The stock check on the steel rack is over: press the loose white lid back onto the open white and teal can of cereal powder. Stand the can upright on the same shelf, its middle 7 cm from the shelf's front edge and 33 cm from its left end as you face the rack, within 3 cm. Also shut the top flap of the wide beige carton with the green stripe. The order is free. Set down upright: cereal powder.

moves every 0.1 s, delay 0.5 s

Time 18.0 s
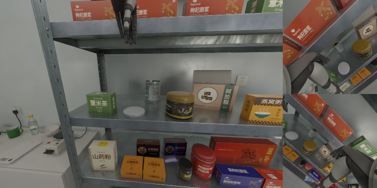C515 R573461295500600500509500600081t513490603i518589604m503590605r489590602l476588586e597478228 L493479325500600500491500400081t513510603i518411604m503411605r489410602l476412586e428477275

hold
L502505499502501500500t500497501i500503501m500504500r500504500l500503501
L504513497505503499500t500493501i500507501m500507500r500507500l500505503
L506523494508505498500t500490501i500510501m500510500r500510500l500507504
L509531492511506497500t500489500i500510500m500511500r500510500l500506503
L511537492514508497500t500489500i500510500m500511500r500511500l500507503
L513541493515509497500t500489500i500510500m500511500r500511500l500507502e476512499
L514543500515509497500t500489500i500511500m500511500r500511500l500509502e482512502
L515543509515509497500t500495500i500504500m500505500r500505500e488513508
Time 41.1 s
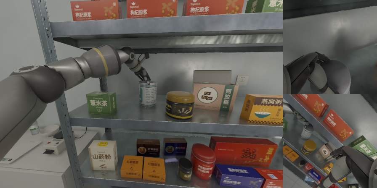C515 R573461295500600500509500600081t513490603i518589604m503590605r489590602l476588586e597478228 L512519392552585507492513401081t514520598i518411604m503401601r489403598l476411585e438512309

Lt500501499i500492495l500494496
Lt501499500i500492495l500495496
Lt500498501i499494497
Lm500501500l500498498
hold
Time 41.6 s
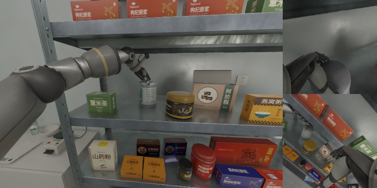C515 R573461295500600500509500600081t513490603i518589604m503590605r489590602l476588586e597478228 L512519392552585507492513401081t513523596i518409603m503400600r489401597l476408583e438512309

hold
L501501499497500499500t500498501i500502501m500502501r501501501l500502502
L502501499495500499500t500495503i500505503m500505503r501505503l500505504
L502501499t500492505i500508505m500508505r500508505l500508506
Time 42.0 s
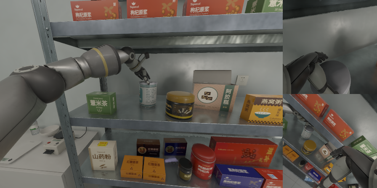C515 R573461295500600500509500600081t513490603i518589604m503590605r489590602l476588586e597478228 L512519392552585507492513401081t513523596i518400597m503397598r489398594l476402578e438512309

L501501499499500500500t500491506i500504503m500505504r500510506l500504504
L501501499t500499501i500505503m500499499r500499500l500505504
Lt500500499i500501500m500503500r501502501
Lt499494501i500504501m500506501r501504501
Lt500487504i500507502m500508503
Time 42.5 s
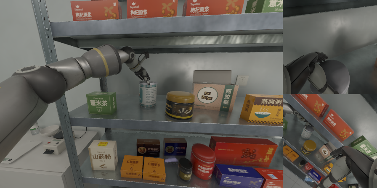C515 R573461295500600500509500600081t513490603i518589604m503590605r489590602l476588586e597478228 L513519391553585504493509401081t513521597i518401598m503400599r490399596l476403579e439512309

Lt500485504i500507502m500508502
Lt500485505i500507502m500509503
Lt499482505i500508503m500514505
Lt498482505i500506503r501505502
